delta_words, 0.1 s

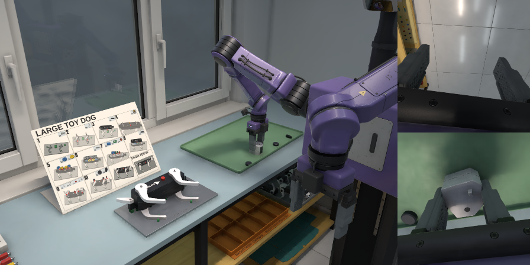R 252 702 1429, 0 100 0, 71 0 71, 48. L 233 444 580, 0 100 0, 60 0 -80, 94. Base. Camera 1461, 0 41 91, 100 1 0

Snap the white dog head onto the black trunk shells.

R left 2 up 14 near 1 tipaway 0 close 10 L right 0 B500500500
